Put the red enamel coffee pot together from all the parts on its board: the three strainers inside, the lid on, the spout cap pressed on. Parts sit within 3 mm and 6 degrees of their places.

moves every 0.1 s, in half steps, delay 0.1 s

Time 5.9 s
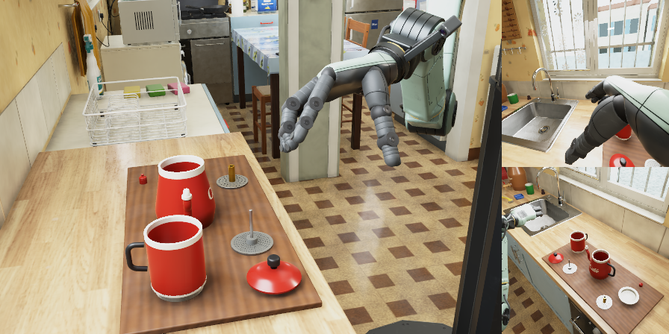C523 R529562406486569429405470490115t519487648i527625649m505626650r484626645e596586514

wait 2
Ri501500500m501500500r500488501
Ri502500500m502500500r500451492
Ri503500500m502500500r502430465
Rm502500500r503440438
Rr504471444
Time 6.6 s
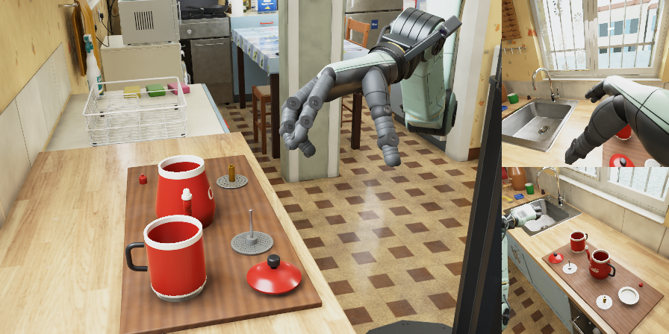C523 R529562406486569429405470490115t519487648i529625649m507626650r483577636e596586514

hold
Rr500500491
Rr500500498
R495502503501498502500
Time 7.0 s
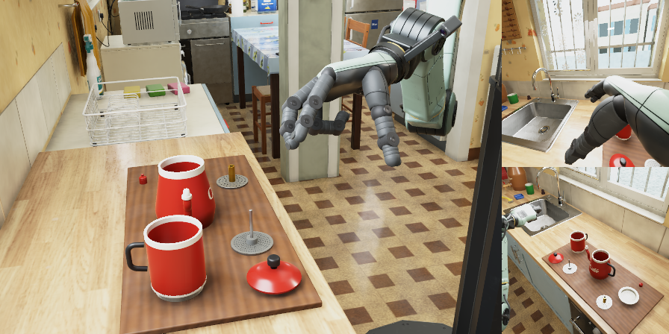C523 R529562406486569429405470490115t519487647i530625649m508626650r487548581e596586514

R488504505503494505500
R479508508506488508500
R470512510509482513500
R462514514509478517500
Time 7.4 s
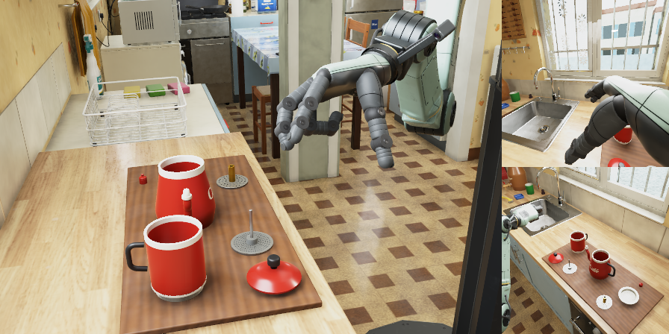C523 R527563407487571430407467484115t519487647i530625649m508626650r487548580e595586515

R459514517511476520500
R457514517511474520500
R460514515511472520500
R461514513510474522500
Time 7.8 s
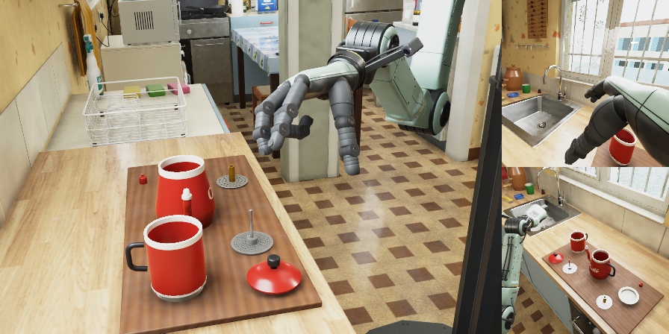C523 R518567410489575434417456464115t519487647i530625649m508626650r487548580e592586518

R461514513512474522500
R462514514513474520500
R462514514513474520500
R463512512513474520500
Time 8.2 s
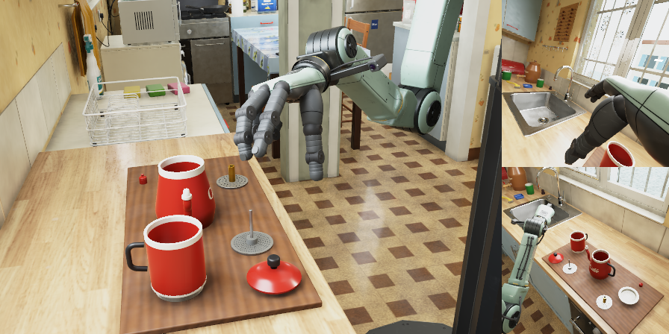C523 R510570413490579439435448444115t519487647i530625649m508626650r487548580e587585518

R465512512513474520500
R465514512511474520500
R464514514511474520500
R464512514512474522500
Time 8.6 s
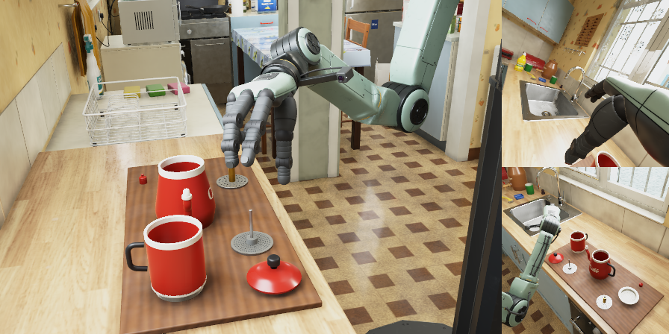C523 R502573416489582444457445428115t519487647i530625649m508626650r487548580e579583516

R465514512513472520500
R466514511513472520500
R465512512513474520500
R465512512513474520500
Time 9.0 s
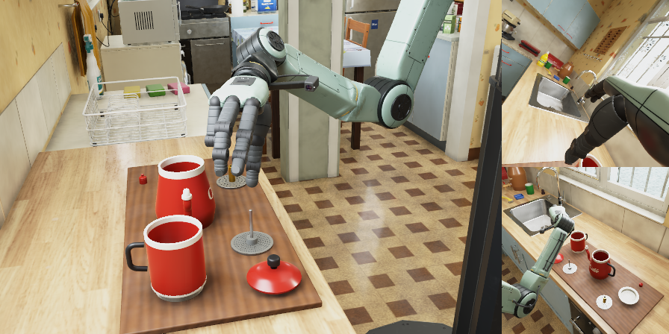C523 R493576419486585449483447417115t519487647i530625649m508626650r487548580e569579514

R465514512513474520500
R464514514513474520500
R465514512513474520500
R465514512513474520500
